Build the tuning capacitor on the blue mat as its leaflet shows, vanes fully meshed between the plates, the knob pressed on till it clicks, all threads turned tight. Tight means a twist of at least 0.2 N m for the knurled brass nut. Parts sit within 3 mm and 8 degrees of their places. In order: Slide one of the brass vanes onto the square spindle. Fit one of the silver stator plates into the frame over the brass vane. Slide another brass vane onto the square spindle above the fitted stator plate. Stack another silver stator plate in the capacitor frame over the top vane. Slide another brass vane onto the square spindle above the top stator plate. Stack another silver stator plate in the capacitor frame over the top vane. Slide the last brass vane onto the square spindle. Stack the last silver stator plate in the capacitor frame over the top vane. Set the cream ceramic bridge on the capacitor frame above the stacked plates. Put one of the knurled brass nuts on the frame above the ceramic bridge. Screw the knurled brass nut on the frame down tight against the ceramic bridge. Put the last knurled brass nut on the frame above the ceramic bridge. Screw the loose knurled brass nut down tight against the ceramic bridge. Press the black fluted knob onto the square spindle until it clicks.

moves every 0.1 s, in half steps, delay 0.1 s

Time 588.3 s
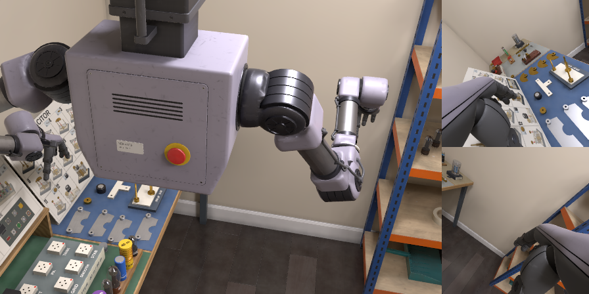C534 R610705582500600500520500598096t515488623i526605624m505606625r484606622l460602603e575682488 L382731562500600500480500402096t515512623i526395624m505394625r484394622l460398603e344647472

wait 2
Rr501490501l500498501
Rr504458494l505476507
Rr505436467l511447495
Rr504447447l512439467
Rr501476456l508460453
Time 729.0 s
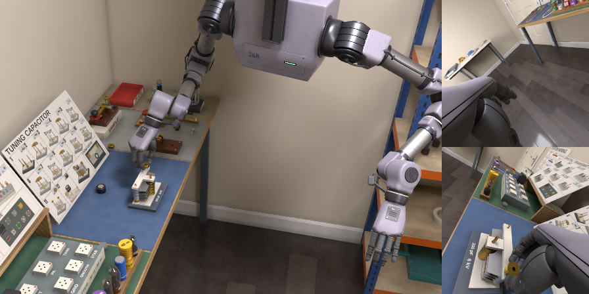C534 R443763612501600500431501428019t515530624i522565625m505563625r488541558l473538553e492708704 L620758513500600500544500590096t515512623i526395624m505394625r484394622l460398603e679674591

R499500496502620500500
R499500496502618500500r500501499l500501499
R498500498502618500500t502511497
R500500498502618500500t502509498i500497499m500495498
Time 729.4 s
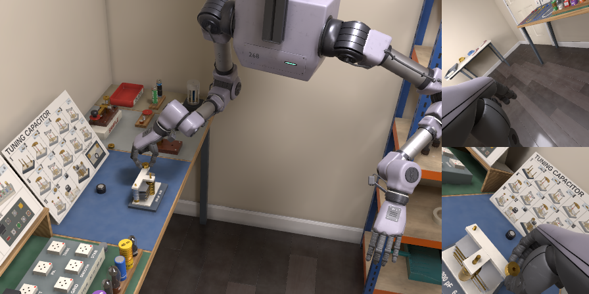C534 R443763612501600499400501502019t514530624i522565625m505563625r488542556l473538552e514721679 L620758513500600500544500590096t515512623i526395624m505394625r484394622l460398603e679674591

R498500498502602500500t501504499i500499499m500498499
R498498498502576500500t500499500i500501500m500501500r500499501l500499501
R500498500502544500500
R500500500502512498500t500499500i500501500
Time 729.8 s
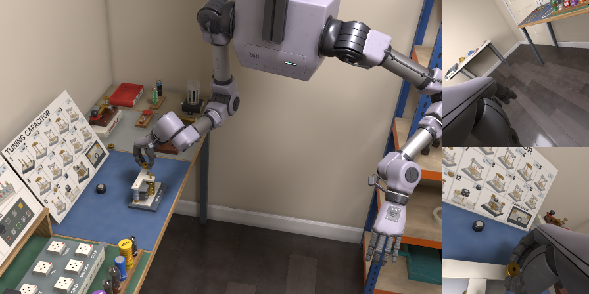C534 R443763612500600499425500566021t514529624i522565625m505564625r488542556l473539551e510726660 L620758513500600500544500590096t515512623i526395624m505394625r484394622l460398603e679674591

R500500500502476498500i500501500m500501500
R500500500500448500500t500498500i500502500m500502500
R502500500500420500500t500497500i500503501m500503500
R502502500500398500500i500501500
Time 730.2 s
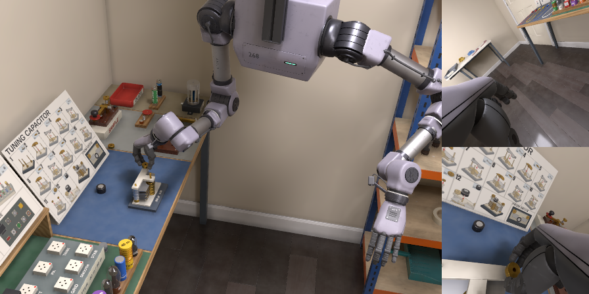C534 R443763612500600500418500558024t514528624i522567625m505566625r488542556l473538552e512725662 L620758513500600500544500590096t515512623i526395624m505394625r484394622l460398603e679674591

R502500500500386500500t501498500i500501500m500503500r500499504l500500503
R500498502498384500500r500499505l500499505
R500498502498382500500r500500506
R500498502498382502500i500501500r500499506l500500504
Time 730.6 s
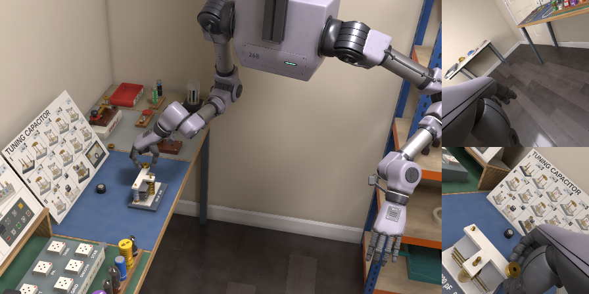C534 R443763612501600501401501486029t515525624i522568625m505569625r488541559l473538555e513720683 L620758513500600500544500590096t515512623i526395624m505394625r484394622l460398603e679674591

R502498500498382500500
R502500500498384498500l500500502
R500498500498384498500r500500501
R500498502498384498500
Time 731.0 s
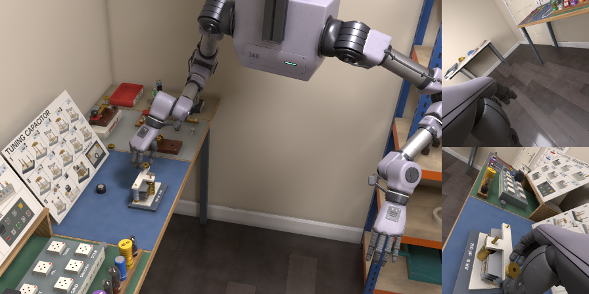C534 R443763612500600501444501417030t515525624i522569625m505570625r489540565l473538559e486705707 L620758513500600500544500590096t515512623i526395624m505394625r484394622l460398603e679674591

R500500500498390498500
R500500500498398498500
R498500500498406498500
R498500502500406498500
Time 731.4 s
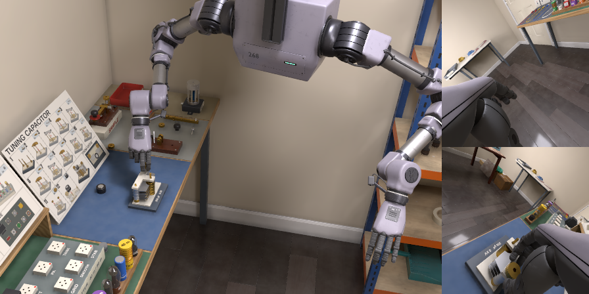C534 R443763612499600500519501402030t515525624i522569625m505570625r489540566l473537559e451682709 L620758513500600500544500590096t515512623i526395624m505394625r484394622l460398603e679674591

R498498500500404498500t500501500m500498500
R502496498501416496500t500504500i500496500m500495500
R502496498501430496500
R502498500500460498500t500504500i500496500m500496500
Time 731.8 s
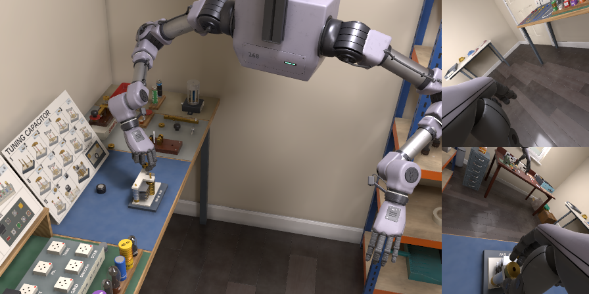C534 R443763612499600500573500432028t515526624i522569625m505568625r489540566l473537559e442683699 L620758513500600500544500590096t515512623i526395624m505394625r484394622l460398603e679674591

R500500500500492498500t500501500i500501500m500499500
R500500500500526498500t501506499i500499500m500498499r500500499l500500499
R500500500502554500500t501511497i500497499m500496498r500500497l500500497
R500502502502576500500t501513496i500495498m500495497
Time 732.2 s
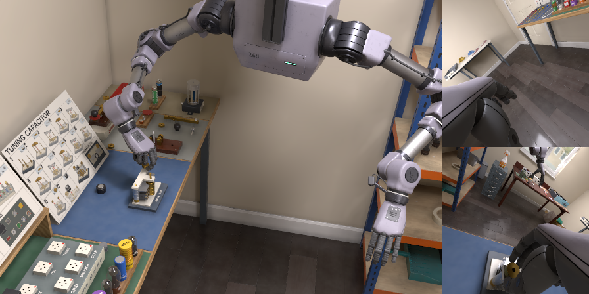C534 R443763612500600500580500440023t515527624i522566625m505564625r489540565l473537559e442685697 L620758513500600500544500590096t515512623i526395624m505394625r484394622l460398603e679674591

R502502500500588500500t502514497i500494499m500493498r500500497
R504500499498596500500t502512497r500500497l500500498
R504498499498598500500l500500498
R504500499498600502500r500500497l500500498
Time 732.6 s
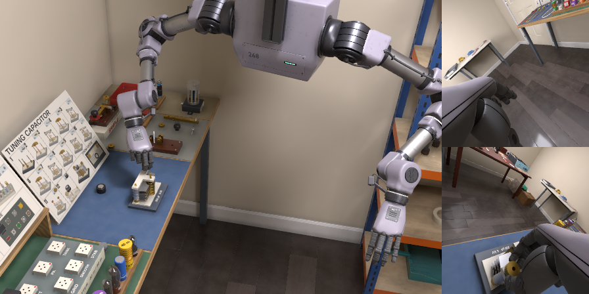C534 R443763612500600501533501406019t514530624i522565625m505563625r489540562l473537556e445679706 L620758513500600500544500590096t515512623i526395624m505394625r484394622l460398603e679674591

R505500497500608502500t502511497m500494498r500501497l500501498
R503500497500616502500t502510497i500496498m500496498l500501498
R500500498500616502500t502508498i500497499r500501498l500501498
R500500498500620502500t503507498i500498499m500497498r500501498l500501498
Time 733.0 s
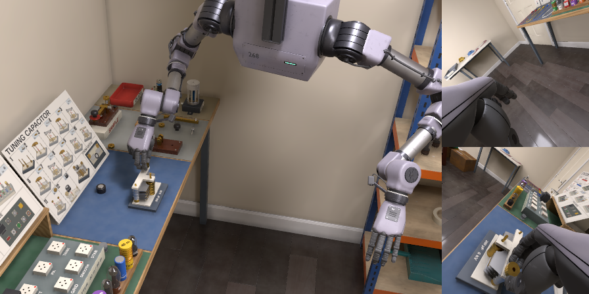C534 R443763612501600500461501408019t514529624i522564625m505563625r488541558l473538553e476698711 L620758513500600500544500590096t515512623i526395624m505394625r484394622l460398603e679674591

R500500498502618500500t503509497i500497499m500495498
R501500496502620500500t503512497i500495499m500494498r500501499l500501499
R501498496502620500500t502513497i500494499r500501499l500501499
R500498498502618502500
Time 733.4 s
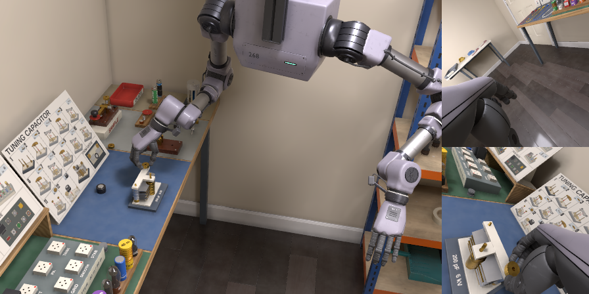C534 R443763612501600500403501477019t515530624i522565625m505563625r488542556l472539551e512720684 L620758513500600500544500590096t515512623i526395624m505394625r484394622l460398603e679674591

R498500498502620500500
R498500498502614500500t501509498i500496499m500496499
R498498498502594500500t500503500i500499500m500499500
R498498498502570500500t501500500i500501500m500501500
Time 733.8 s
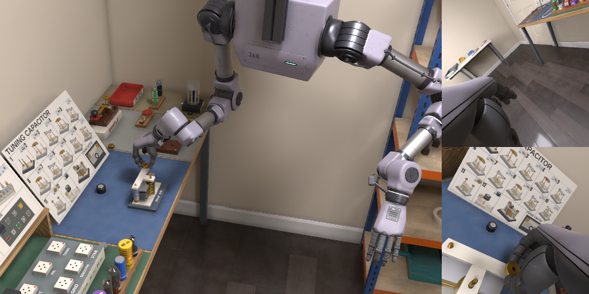C534 R443763612501600499412501547019t515530624i522565625m505563625r488543556l472540551e513725666 L620758513500600500544500590096t515512623i526395624m505394625r484394622l460398603e679674591

R498498498502540500500t501500500i500501500
Rt501500500i500502500m500501500
R500500500t501500500m500501500
Rt500497499i500504500m500503499
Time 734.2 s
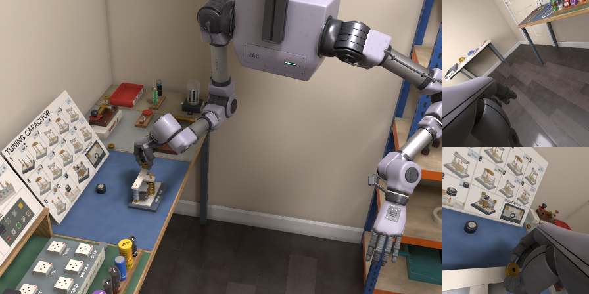C534 R443763612500600500431500573023t515528625i522566625m505565625r488543556l472540551e509726658 L620758513500600500544500590096t515512623i526395624m505394625r484394622l460398603e679674591

R500500500i500502500
Rm500502500
Rm500502501r500498504l500499503
R502500500500496498500r500499505l500499504
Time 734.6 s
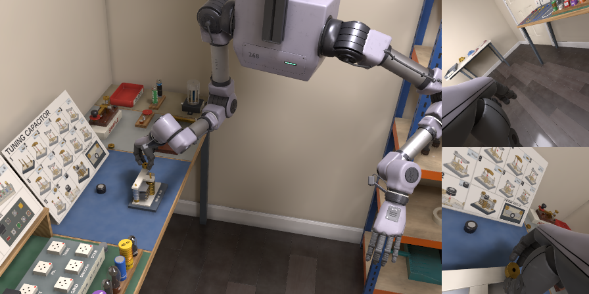C534 R443763612500600500431500573028t515525624i522569625m505568624r488543556l472540551e509726658 L620758513500600500544500590096t515512623i526395624m505394625r484394622l460398603e679674591

R502500500500486498500t500499501r500499505l500499505
R502500500500464500500i500501500r500499506l500499505
R500502500500440500500r500499505l500499504
R502502500500414500500r500499504l500499503
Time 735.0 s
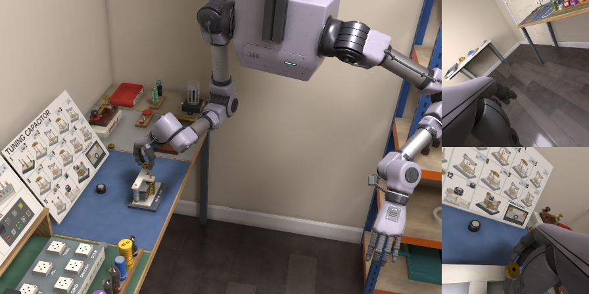C534 R443763612501600500423500564030t515524624i522569625m505569625r489541561l473539556e511726660 L620758513500600500544500590096t515512623i526395624m505394625r484394622l460398603e679674591

R500500502498394500500r500500502
R502498502498384500500l500500501
R500498502498384502500r500500501l500500501
R500498500498382502500
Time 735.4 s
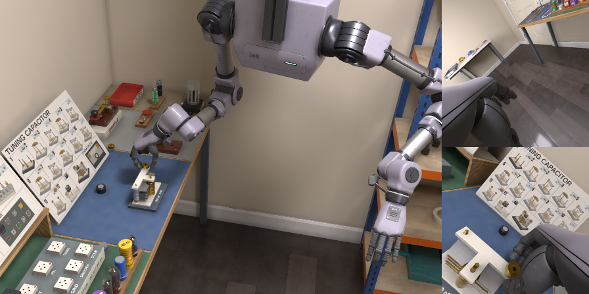C534 R443763612501600501400501500030t515524625i523570625m505569625r489540565l473538559e514721679 L620758513500600500544500590096t515512623i526395624m505394625r484394622l460398603e679674591

R500498500498380500500
R500498502498384500500
R500498500496382499500
R502500500498382498500
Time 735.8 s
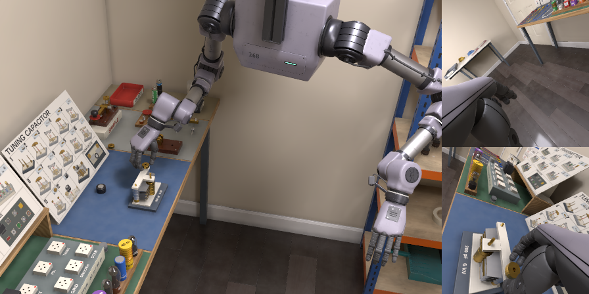C534 R443763612500600501433501426030t515524625i523570625m505569625r489540566l473538560e493709704 L620758513500600500544500590096t515512623i526395624m505394625r484394622l460398603e679674591

R502500500498386498500
R500498500498394498500
R498498502498400498500
R496500501500400498500
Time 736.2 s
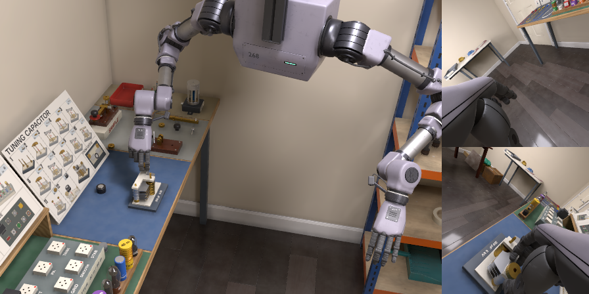C534 R444763612499600500506500400030t515524625i523570625m505569625r489540566l473538560e456685710 L620758513500600500544500590096t515512623i526395624m505394625r484394622l460398603e679674591

R498500500500402498500
R502498498501408496500t500504500i500497500m500497500
R502498498501420496500t500506500i500495500m500495500
R500496498500442498500
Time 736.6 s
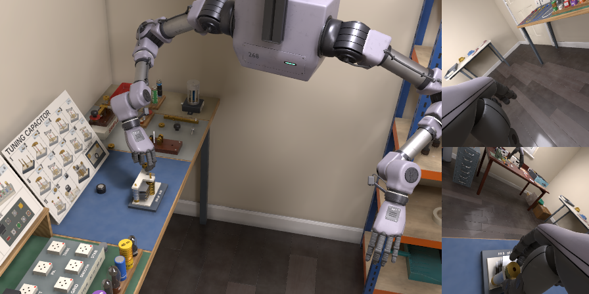C534 R443764613499600500568501427029t515525625i522569625m505568625r489540566l473538560e442681700 L620758513500600500544500590096t515512623i526395624m505394625r484394622l460398603e679674591

R500498500500474498500t500503499i500499500m500499500
R500500500500508498500t501508498i500499499m500499499r500500498l500500498
R500500500500538498500t500503499i500499500m500499500r500499500l500499500
R502500500502562500500m500499500r500500501l500500501
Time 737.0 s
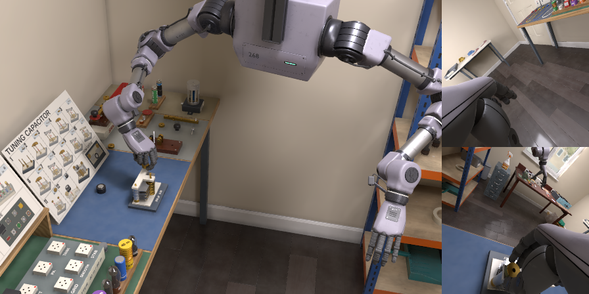C534 R443763612500600500582500443022t515528624i522566625m505564625r489540566l473538559e443687696 L620758513500600500544500590096t515512623i526395624m505394625r484394622l460398603e679674591

R502500500502584500500t501504499r500500501l500500501
R502500500500594500500t502509498i500497499m500496498r500501498l500501499
R504498499498596500500t502514496i500495498m500494497r500500497l500500497
R504498499498598502500i500494498m500493497r500500497
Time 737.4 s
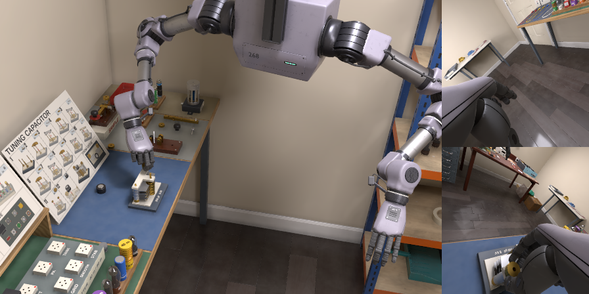C534 R443763613500600501542501409020t515530624i522565625m505564625r489540566l473538559e443678704 L620758513500600500544500590096t515512623i526395624m505394625r484394622l460398603e679674591

R503498497498602502500t502513496i499493498r500500497l500500498
R503498497500610502500r500500497l500500498
R501498496500618502500m500493498r500500497l500500498
R501498496500618502500r500500497l500500498
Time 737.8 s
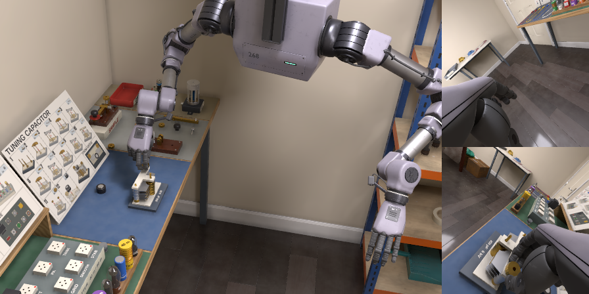C534 R443763612501600501472501404018t514531624i522564625m505564625r489540562l473538556e470694711 L620758513500600500544500590096t515512623i526395624m505394625r484394622l460398603e679674591

R498498498500618502500
R498498498502620502500m500493497r500501497l500501498
R498498498502618502500
R498498498502620500500
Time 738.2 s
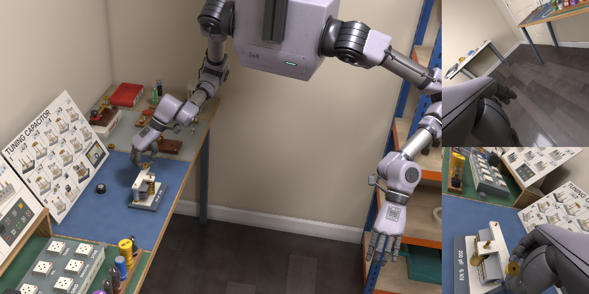C534 R443764612501600500410501456018t514530624i522564625m505563625r489540559l473538554e505715694 L620758513500600500544500590096t515512623i526395624m505394625r484394622l460398603e679674591

R498498500502620500500t502512497i500494498r500501499l500501498
R498498500502618500500
R500498500504608501500t501506499i500497500m500497499l500500499
R500498500504584501500t501500500i500500501m500499500r500499500l500499501
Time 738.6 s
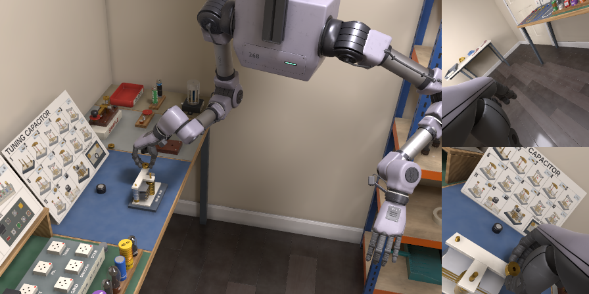C534 R443764612501600499411501546019t514530624i522564625m505563625r488542557l472539552e513725664 L620758513500600500544500590096t515512623i526395624m505394625r484394622l460398603e679674591

R500498500502554500500t501500500i500501500m500501500
R502498502502520500500t501500500
R500500500502486500500t501500499i500501499m500501499
R500500500500458500500t501499500i500501500m500501500
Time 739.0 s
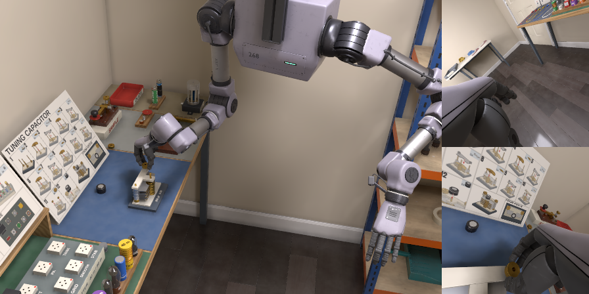C534 R443763612500600500430500571022t514528624i522565625m505565625r488541557l473538553e509726659 L620758513500600500544500590096t515512623i526395624m505394625r484394622l460398603e679674591

R500500500500430498500t501497500i500503500m500503500
R502500502500406500500
R502500502500390500500m500503500r500500503l500500502
R502500502498386500500r500499505l500500504
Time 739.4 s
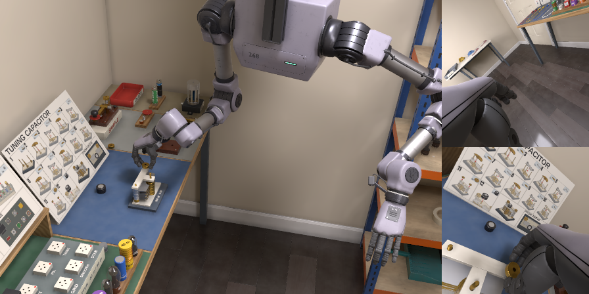C534 R443763612501600501406500533027t515526624i522568625m505567625r488541557l473538553e514724669 L620758513500600500544500590096t515512623i526395624m505394625r484394622l460398603e679674591

R500498500498386500500t500499500r500500507l500499505
R500498500498384500500r500499506l500499504
R500498500496384499500r500500504
R500498500496386499500i500501500l500500502
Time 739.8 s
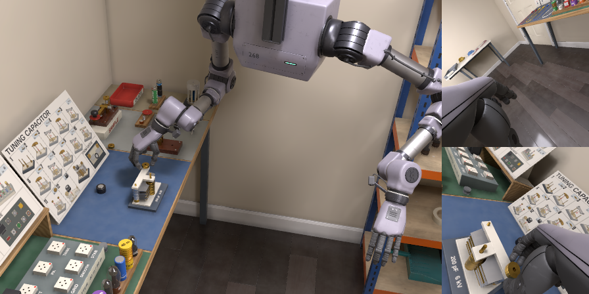C534 R443764612500600502412501453029t515525624i522569625m505569625r489540563l473537558e505716694 L620758513500600500544500590096t515512623i526395624m505394625r484394622l460398603e679674591

R500498502498386500500r500500501
R502498500498386498500
R500500500498388498500
R498500500498396498500
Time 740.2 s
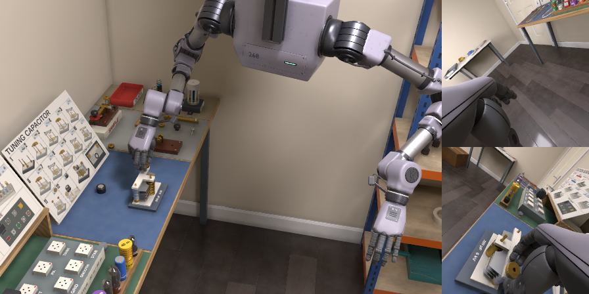C534 R444763612499600501474501404030t515525624i523570625m505569625r489540566l473537560e471695711 L620758513500600500544500590096t515512623i526395624m505394625r484394622l460398603e679674591

R498500500498404498500
R500498500500420498500
R500496500500438498500
R500498500500464498500
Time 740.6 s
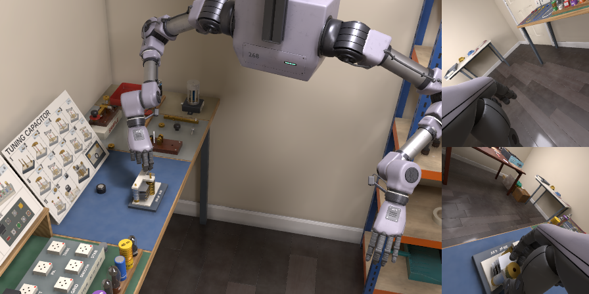C534 R443763612499600500540500408030t515525624i523570625m505569625r489540566l473537560e444678705 L620758513500600500544500590096t515512623i526395624m505394625r484394622l460398603e679674591

hold
hold
Ri500501500
R500500500t500503500i500497500m500497500
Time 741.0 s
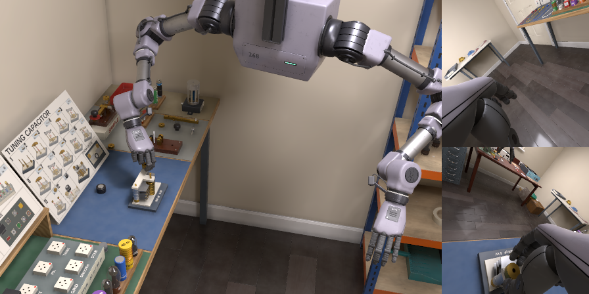C534 R443763612500600500554500416030t515525624i523570625m505569625r489540566l473537560e441677702 L620758513500600500544500590096t515512623i526395624m505394625r484394622l460398603e679674591

R502502500t500504500i500496500m500496500
Rt500504500m500496500
Rt500504500i500496500m500495500
Rt501499500i500496500m500495500
Ri500496500m500495500
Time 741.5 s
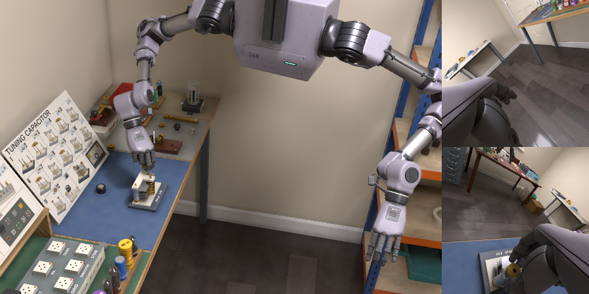C534 R443763612500600500554500416023t514528624i522566625m505565625r489540566l473537560e442678702 L620758513500600500544500590096t515512623i526395624m505394625r484394622l460398603e679674591

Ri500496500m500501500
Ri500496500
Ri500498500
Rt501517495i499493497m500490496r500500499l500500499
Rt503529490i499487495m500484494r500500497l500500497
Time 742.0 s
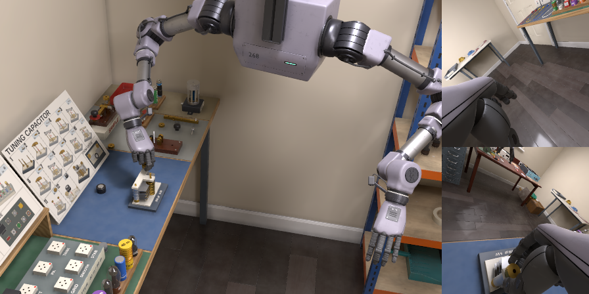C534 R444763612500600500554500416022t515526624i522562626m505564625r489540566l473537560e442678702 L620758513500600500544500590096t515512623i526395624m505394625r484394622l460398603e679674591

Rt502523493i499490496m500488495
R500498500500502500500t503528490i499486495m500485494r500500497
R500498500500516500500t504532486i499484493m500483492r500500497l500500498
R498498500500530500500l500500498
